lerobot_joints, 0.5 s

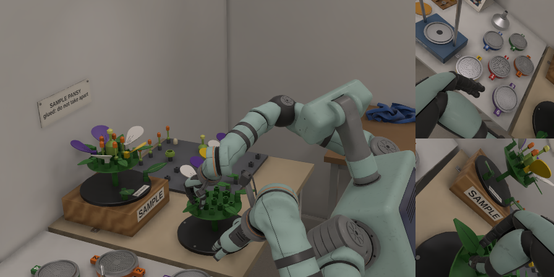R joints 138 24 -93 83 120 -114 137, 574 64 890, -2 -15 -99, 96 -29 2, 6, tips 13 26 104, 13 51 106, 5 37 57. L joints 159 147 -77 134 -99 123 -108, 329 353 1038, 36 -80 -48, -52 -60 62, 81, tips 13 10 103, 18 -89 104, 3 -89 105. Torso joints 75. Base. Camera -77 1222 1680, 43 -81 -41, -89 -46 -3
{"right_j1.pos": 138.5, "right_j2.pos": 24.2, "right_j3.pos": -92.7, "right_j4.pos": 82.7, "right_j5.pos": 119.9, "right_j6.pos": -114.2, "right_j7.pos": 137.0, "right_grip.pos": 7, "right_thumb_x.pos": 12.9, "right_thumb_y.pos": 25.8, "right_thumb_z.pos": 103.9, "right_index_x.pos": 13.5, "right_index_y.pos": 51.1, "right_index_z.pos": 106.0, "right_middle_x.pos": 5.2, "right_middle_y.pos": 36.7, "right_middle_z.pos": 57.4, "left_j1.pos": 159.5, "left_j2.pos": 146.8, "left_j3.pos": -77.2, "left_j4.pos": 134.0, "left_j5.pos": -99.1, "left_j6.pos": 122.9, "left_j7.pos": -108.1, "left_grip.pos": 100, "left_thumb_x.pos": 12.7, "left_thumb_y.pos": 10.3, "left_thumb_z.pos": 103.3, "left_index_x.pos": 17.8, "left_index_y.pos": -89.0, "left_index_z.pos": 104.3, "left_middle_x.pos": 3.4, "left_middle_y.pos": -89.5, "left_middle_z.pos": 105.3, "t1.pos": 75.4, "forward.pos": 0.0, "left.pos": 0.0, "turn_left.pos": 0.0}

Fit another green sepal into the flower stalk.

{"right_j1.pos": 138.5, "right_j2.pos": 24.2, "right_j3.pos": -92.7, "right_j4.pos": 82.8, "right_j5.pos": 119.9, "right_j6.pos": -114.2, "right_j7.pos": 137.0, "right_grip.pos": 16, "right_thumb_x.pos": 12.9, "right_thumb_y.pos": 21.8, "right_thumb_z.pos": 104.0, "right_index_x.pos": 12.4, "right_index_y.pos": 57.3, "right_index_z.pos": 105.3, "right_middle_x.pos": 5.2, "right_middle_y.pos": 35.9, "right_middle_z.pos": 62.0, "left_j1.pos": 159.5, "left_j2.pos": 146.8, "left_j3.pos": -77.2, "left_j4.pos": 134.0, "left_j5.pos": -99.1, "left_j6.pos": 122.9, "left_j7.pos": -108.1, "left_grip.pos": 100, "left_thumb_x.pos": 12.7, "left_thumb_y.pos": 10.3, "left_thumb_z.pos": 103.3, "left_index_x.pos": 17.8, "left_index_y.pos": -89.0, "left_index_z.pos": 104.3, "left_middle_x.pos": 3.4, "left_middle_y.pos": -89.5, "left_middle_z.pos": 105.3, "t1.pos": 75.4, "forward.pos": 0.0, "left.pos": 0.0, "turn_left.pos": 0.0}
